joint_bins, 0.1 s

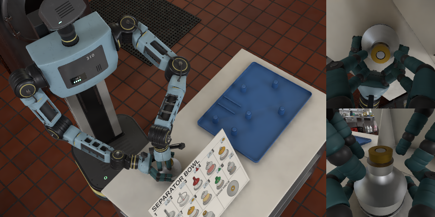R joints 9 -4 -26 77 -106 25 -166, 545 104 55, 61 77 -17, 78 -62 0, 84, tips 19 -50 131, 19 50 131, -19 52 131, -19 -53 131. L joints 72 21 -77 75 72 -91 -155, 536 87 105, 0 0 -100, 89 -46 0, 45, tips 19 30 131, 19 -30 131, -19 -29 131, -19 29 131. Torso joints 675. Base. Camera 1246 -214 1627, -51 24 -83, 54 84 -9

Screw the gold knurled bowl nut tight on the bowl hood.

128 128 128 128 128 128 128 192 128 128 128 128 128 128 128 128 128 128 128 128 128 127 128 127 128 128 137 101 128 128 128 128 128 128 128 128 128 128 128 128 128 128 128 128
